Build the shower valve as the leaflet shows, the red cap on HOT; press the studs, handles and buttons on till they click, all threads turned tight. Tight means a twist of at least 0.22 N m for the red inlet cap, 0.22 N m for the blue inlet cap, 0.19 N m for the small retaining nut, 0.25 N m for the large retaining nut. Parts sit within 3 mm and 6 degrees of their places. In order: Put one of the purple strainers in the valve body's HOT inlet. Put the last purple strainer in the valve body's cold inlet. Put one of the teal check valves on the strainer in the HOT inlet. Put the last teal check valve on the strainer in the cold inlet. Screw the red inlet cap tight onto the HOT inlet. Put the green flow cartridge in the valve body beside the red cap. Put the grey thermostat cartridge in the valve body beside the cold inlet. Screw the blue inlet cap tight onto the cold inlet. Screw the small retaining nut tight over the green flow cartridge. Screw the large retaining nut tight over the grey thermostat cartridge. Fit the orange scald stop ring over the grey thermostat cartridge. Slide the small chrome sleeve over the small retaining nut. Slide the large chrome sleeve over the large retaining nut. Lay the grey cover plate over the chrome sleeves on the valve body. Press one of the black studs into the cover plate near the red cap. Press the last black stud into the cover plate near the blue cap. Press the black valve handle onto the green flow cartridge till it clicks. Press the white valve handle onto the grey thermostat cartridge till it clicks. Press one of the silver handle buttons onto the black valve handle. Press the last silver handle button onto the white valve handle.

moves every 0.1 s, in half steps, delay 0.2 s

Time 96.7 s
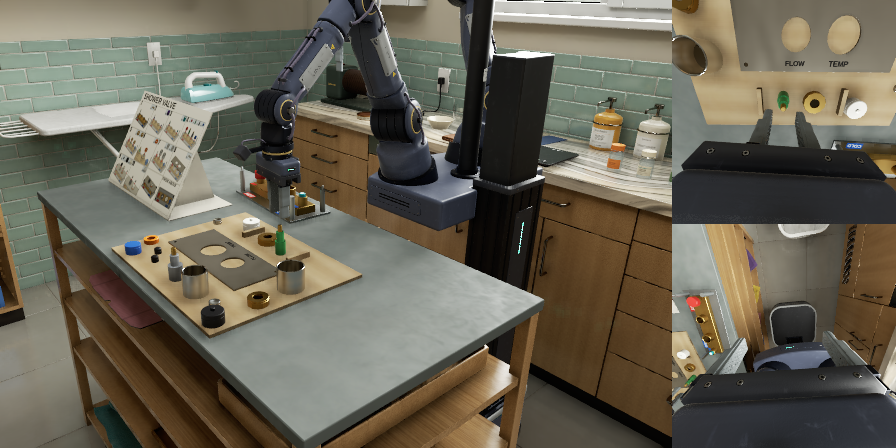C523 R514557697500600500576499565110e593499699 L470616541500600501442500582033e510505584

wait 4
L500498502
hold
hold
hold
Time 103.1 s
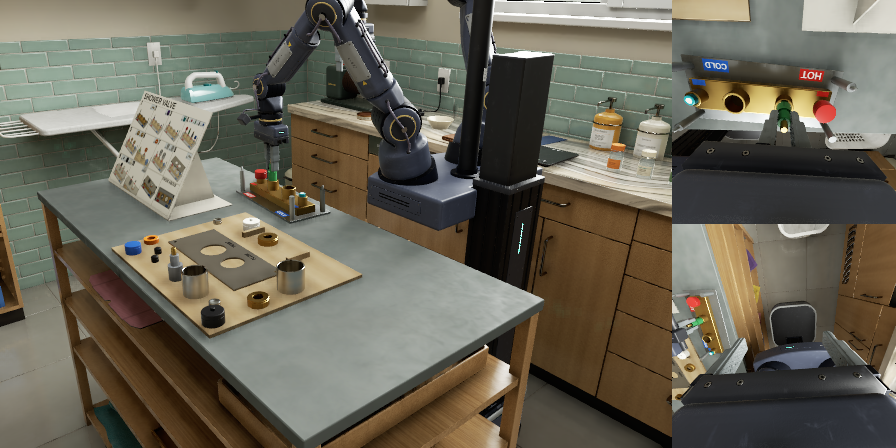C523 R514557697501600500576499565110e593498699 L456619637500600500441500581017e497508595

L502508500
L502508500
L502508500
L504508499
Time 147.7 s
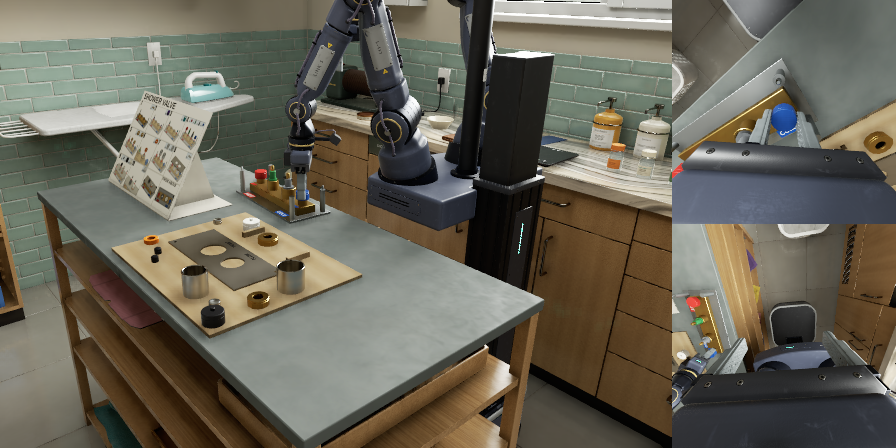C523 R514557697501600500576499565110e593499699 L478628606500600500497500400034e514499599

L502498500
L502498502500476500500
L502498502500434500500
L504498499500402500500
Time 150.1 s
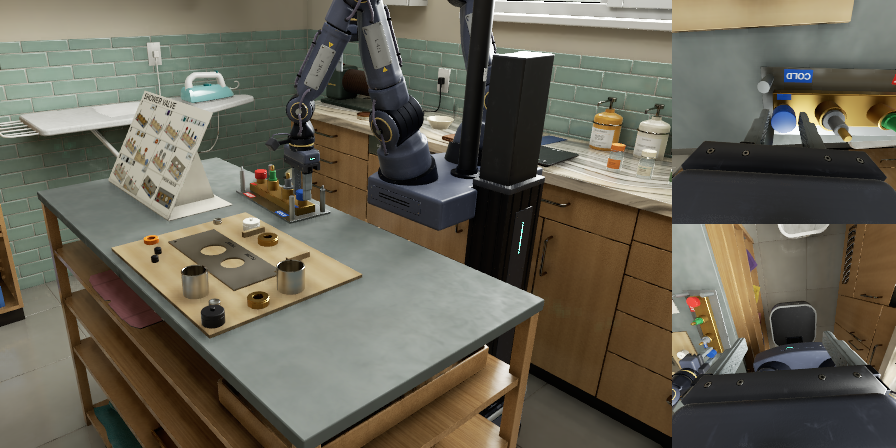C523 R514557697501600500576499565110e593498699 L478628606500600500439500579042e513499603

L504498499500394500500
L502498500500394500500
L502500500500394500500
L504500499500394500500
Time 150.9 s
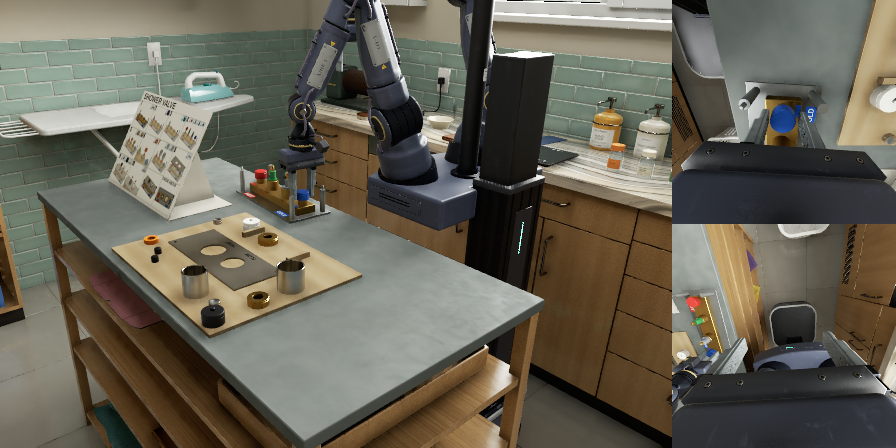C523 R514557697501600500576499565110e593499699 L479628605500600500424500435042e511498612

L504498499500396502500
L504498497500394500500e486512569
L504498499500394500500e474530608
L500500500500418500500e475534602
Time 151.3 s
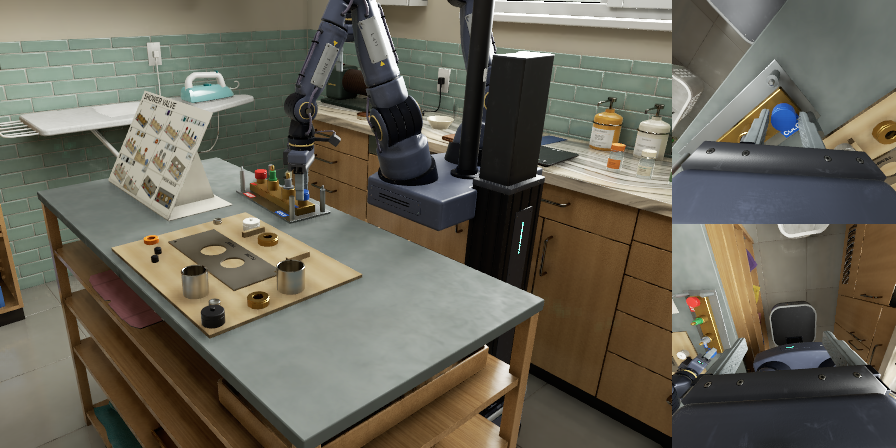C523 R514557697501600500576499565110e593499699 L478628605500600500494500400042e509499624

L500500502500462502500
hold
L504498499500500500500
L502498500500500500481
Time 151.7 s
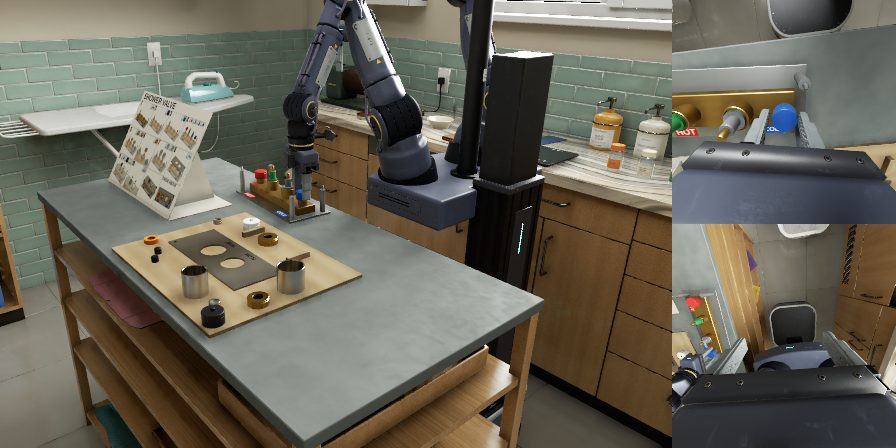C523 R514558697501600500576499565110e593499699 L478628606500600499548499413042e505505641

hold
hold
hold
hold
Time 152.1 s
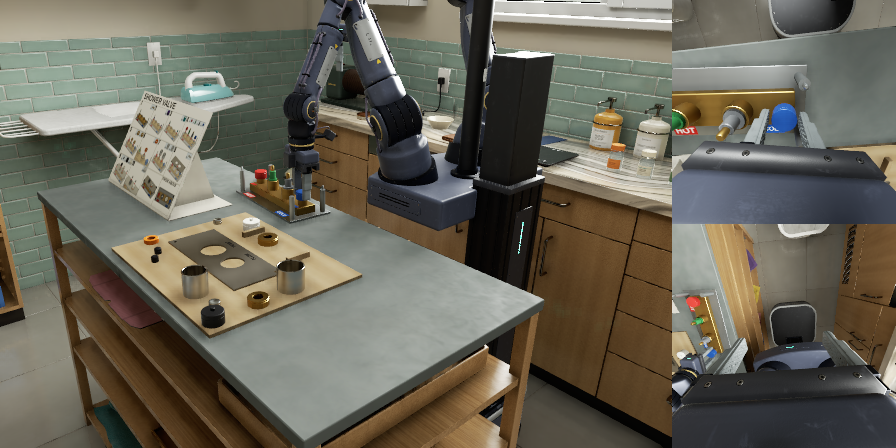C523 R514557697501600500576499565110e593499699 L478628606500600500549500413042e506505641

hold
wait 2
L504498499500544500500
L504498499500586500500
L504498499500602500500
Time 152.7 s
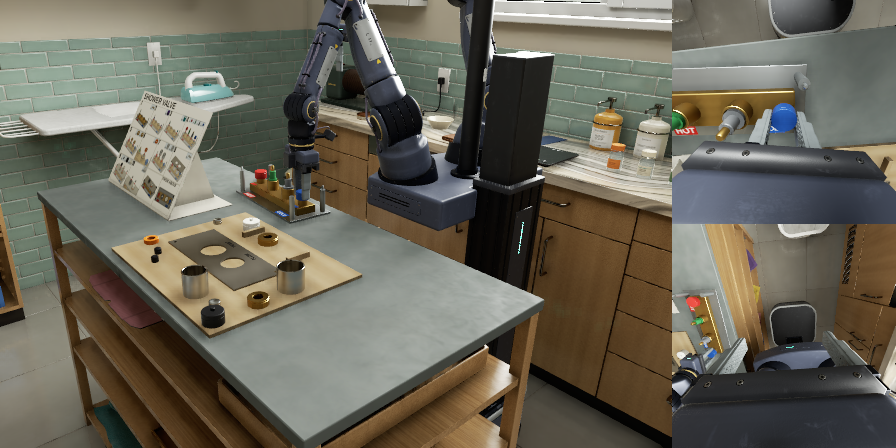C523 R514557697500600500576499565110e593499699 L478628605500600500549500413034e506505641

L504498499500602500500
L504498499500604500500
L504498497500602500500
L504498497500604500500
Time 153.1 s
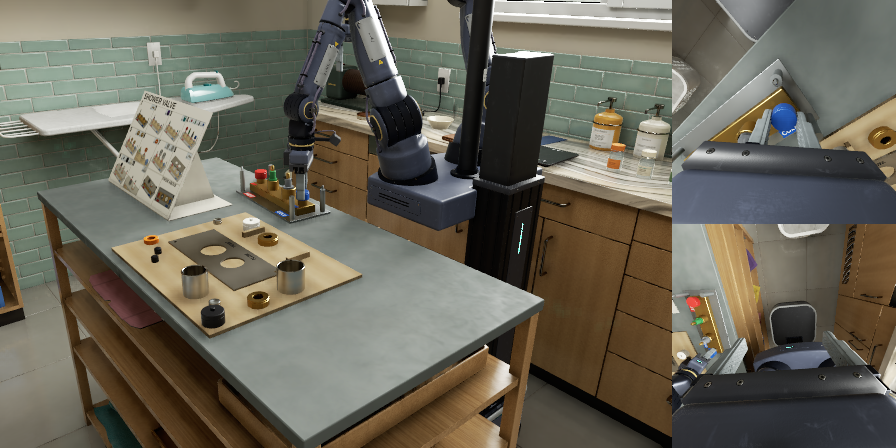C523 R514557697501600500576499565110e593499699 L478628606500600500481500402034e508501629

L504498497500604500500
L504498497500602500500
L504498497500602500500
L501498496500604500500
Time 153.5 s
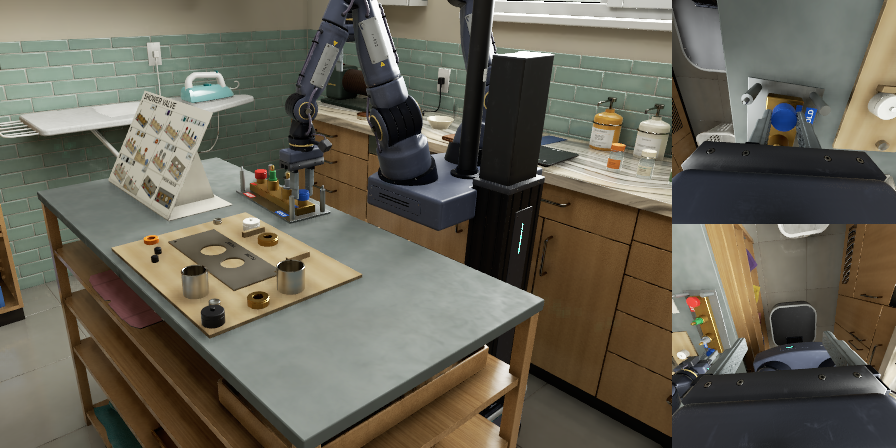C523 R514557697500600500576499565110e593499699 L478628606500600500417500444034e510499618

L501498496500602500500
L501498496500604500500
L501498496500602500500
L499498496500604500500
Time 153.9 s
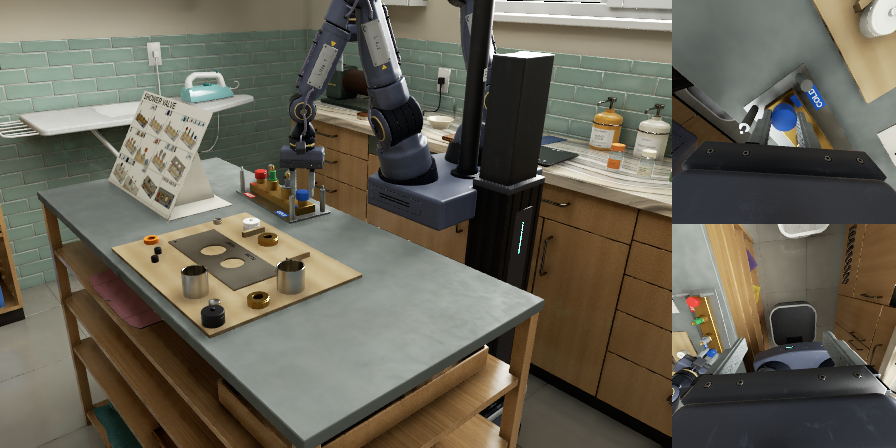C523 R515557697500600500576500565110e593499699 L479628606500600500402500518034e512498609

L499498496500604500500
L499498496500602500500
L499498496500604500500
L497498496500602500500
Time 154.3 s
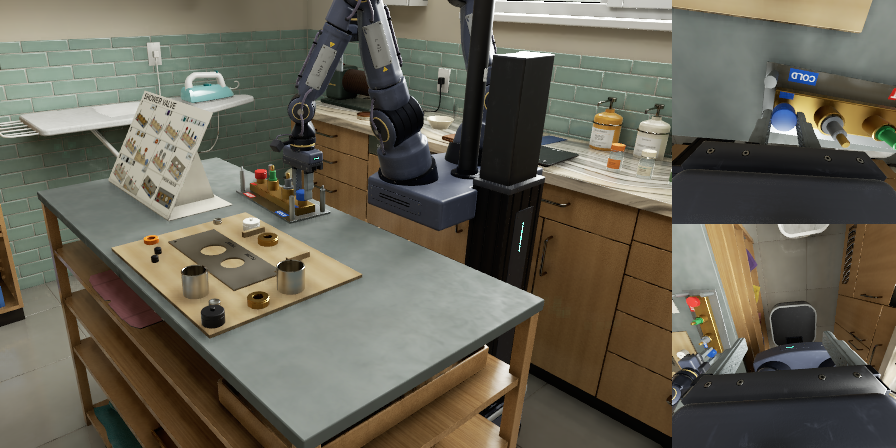C523 R515557697500600500576500565110e593499699 L479628606500600500442500581034e513499604

L498498498500604502500
L498498498500604502500
L498498498500604502500
L498498500500600502500
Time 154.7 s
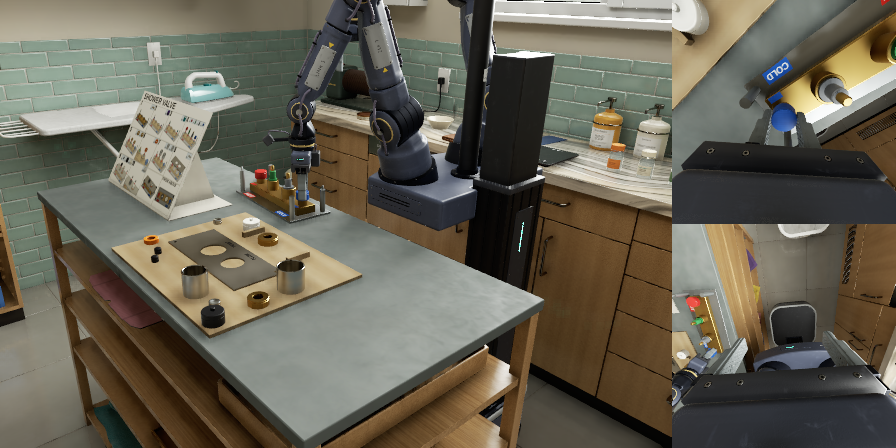C523 R515557697500600500576499565110e593499699 L479628606501600500515500599034e513499602

L498498500500604502500
L498498500500604502500
L498498500500604502500
L500498500500602502500
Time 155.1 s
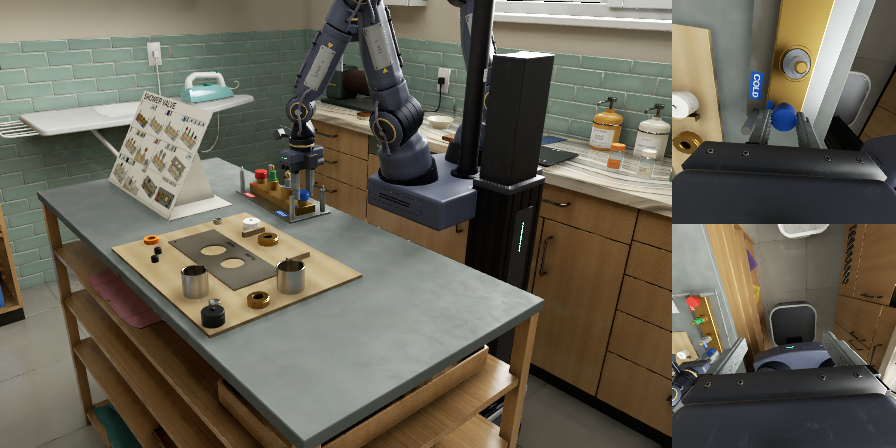C523 R514557697500600500576499565110e593499699 L479628605501600500580499560034e513499601

L500498502500602502500
L500498502500604500500
L500498502502602500500
L502498502502582500500
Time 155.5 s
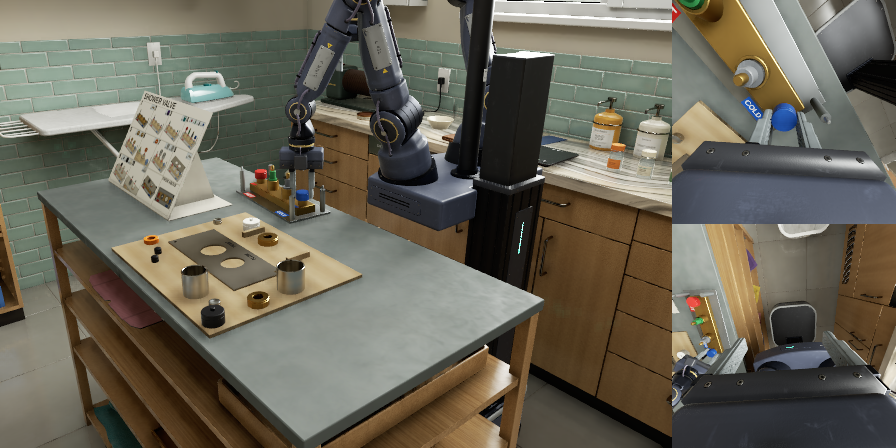C523 R514557697501600500576499565110e593499699 L479628605501600499599499487034e513499601

L502498502500560500500
L502498502500544500500
L502498500500530500500
L502498500500516500500
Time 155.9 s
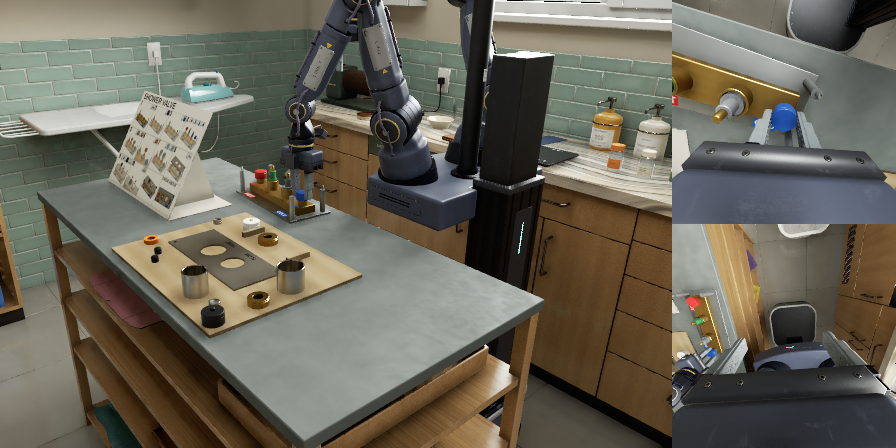C523 R514557697501600500576499565110e593499699 L478628605501600499572499431034e513499600

hold
hold
L504498499500502500510
hold
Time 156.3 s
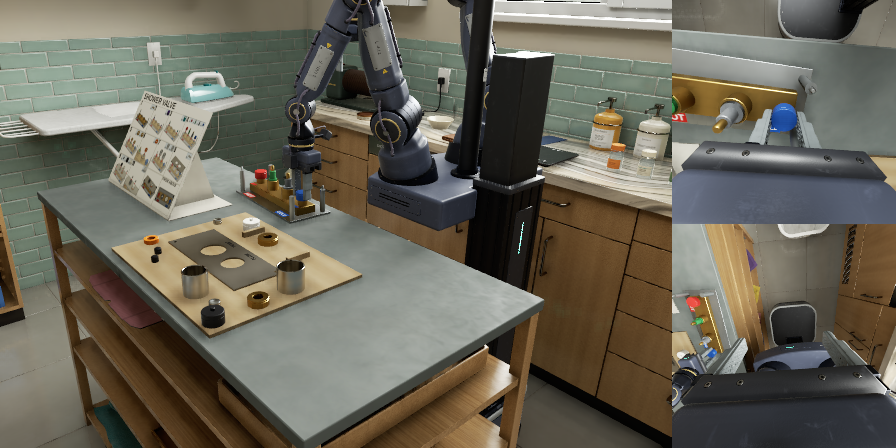C523 R514557697501600500576499565110e593499699 L478628605501600499562499422034e513499600

hold
hold
L502496502
L502482502
L501466496500496502500
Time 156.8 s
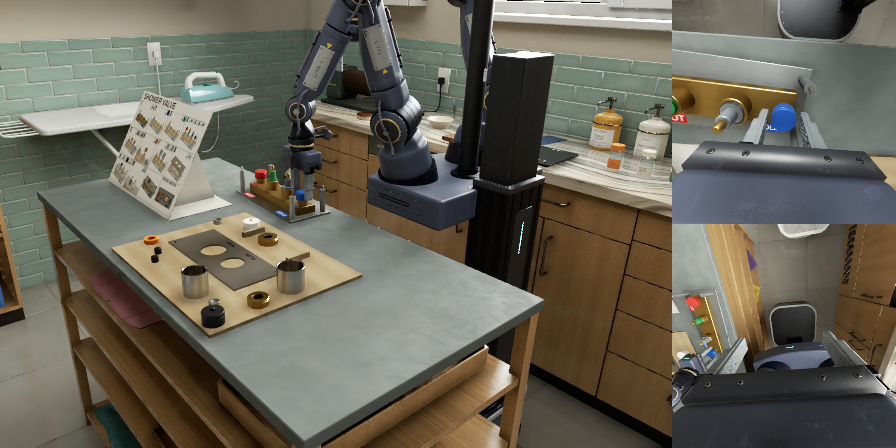C523 R514557697501600500576499565110e593499699 L479628605501600499562499421044e513499600

L499444474500474502500
L497432446502448500500
L492452410502426500500
L490478382500412500500
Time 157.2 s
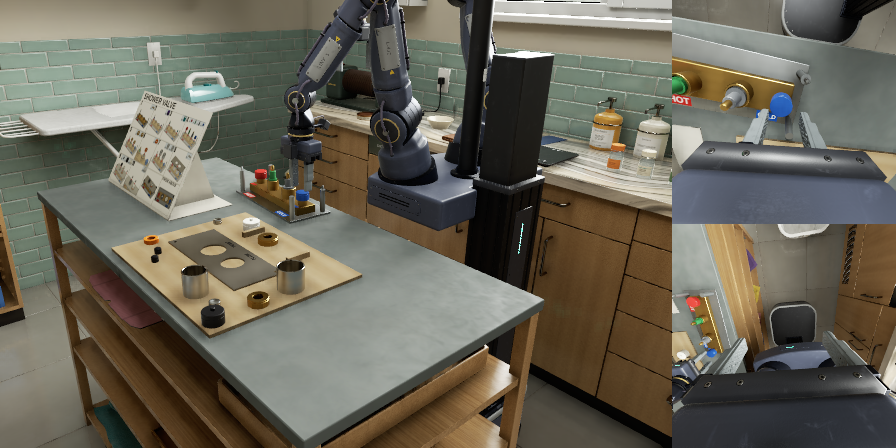C523 R514557697501600500576499565110e593499699 L478619602500600500571500430044e522498595

L488498372500408498500
L487504366500404498504
L487508368498406500500
L486508364498406500506
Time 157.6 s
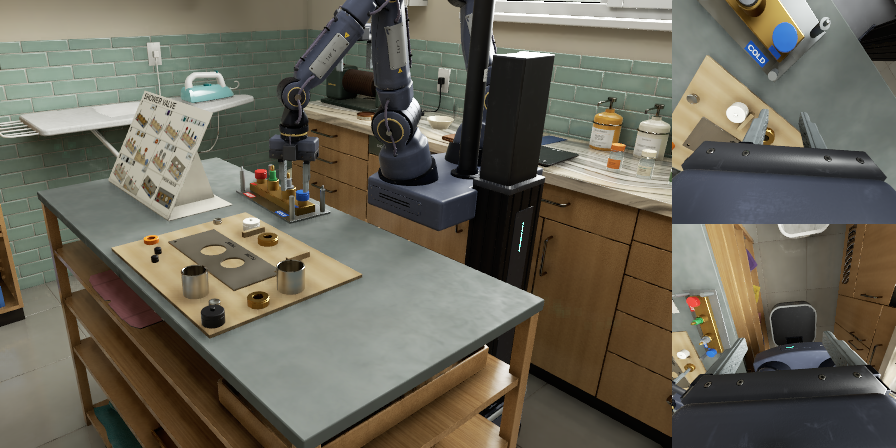C523 R514557697500600500576499565110e593499699 L475615577500600501599500488044e526498594

L487506368498410500500
L485508367498408500500
L487508368498406500500
L488508370498408500504
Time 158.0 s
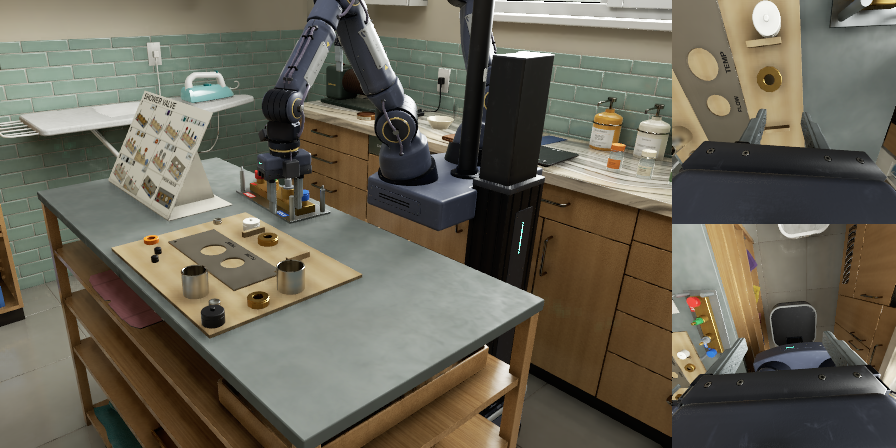C523 R514557697500600500576500565110e593499699 L472617548500600500583499556050e501504600

L488506370498410502500
L487508368500408502500
L488508370500408502500
L486510373498408500500
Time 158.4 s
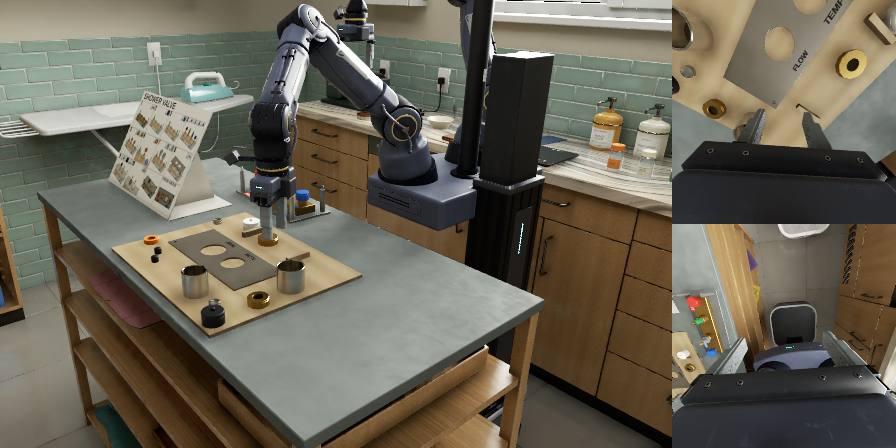C523 R514557697500600500576500565110e593499699 L468619519500600500528500596054e481522591

L487512380498406500500
L490518394498412500503
L494524430498440502500
L497526470498474502500
